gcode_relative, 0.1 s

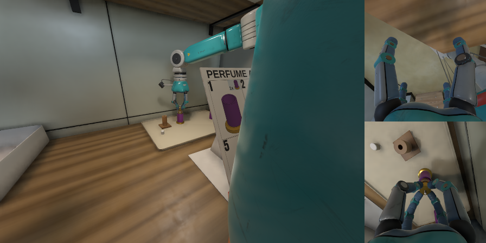R 432 -585 89, 2 0 -100, -23 -97 -1, 17, tips 0 -15 122, 15 0 122, 0 15 123, -15 0 122. L 335 105 165, 0 0 -100, 0 -100 0, 126, tips 0 73 123, 73 0 123, 0 -73 123, -73 0 123. Base. Head -60 23. Camera 123 -80 260, 47 -79 -39, -86 -51 0

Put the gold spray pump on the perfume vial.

T1 G91 G1 X0.1 Y0.1 Z-2.0 A0.2 B-0.4 C-4.0 S2.0
